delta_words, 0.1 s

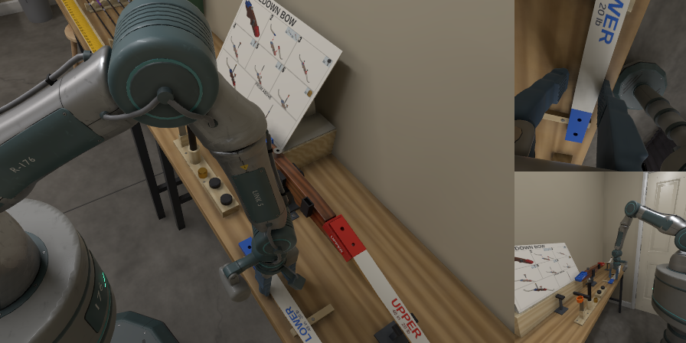R 44 826 367, 0 100 0, -85 0 -53, 50. Base. Camera 843, 2 76 66, 100 -3 0

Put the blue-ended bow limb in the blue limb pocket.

R right 0 close 40 B500500500
